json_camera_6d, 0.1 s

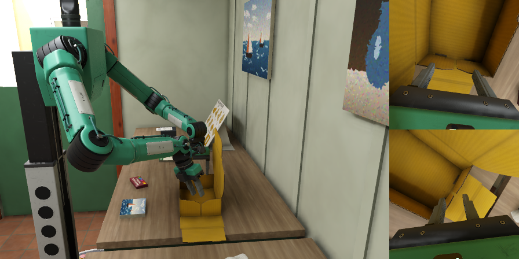R 10 246 1189, 35 89 28, 70 -5 -71, 36. L 13 202 1423, 2 96 27, -100 3 -7, 80. Base. Camera 668, -1 -96 -27
{"right": {"position": [0.010, 0.246, 1.189], "rotation": [0.622, -0.448, 0.642, 0.699, -0.053, -0.713], "gripper": 0.036}, "left": {"position": [0.013, 0.202, 1.423], "rotation": [0.072, 0.268, -0.961, -0.997, 0.034, -0.065], "gripper": 0.080}, "base": [0.000, 0.000, 0.000]}

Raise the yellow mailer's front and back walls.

{"right": {"position": [0.010, 0.247, 1.190], "rotation": [0.866, -0.430, 0.256, 0.348, 0.151, -0.925], "gripper": 0.036}, "left": {"position": [0.011, 0.207, 1.424], "rotation": [0.070, 0.270, -0.960, -0.997, 0.033, -0.063], "gripper": 0.080}, "base": [0.000, 0.000, 0.000]}
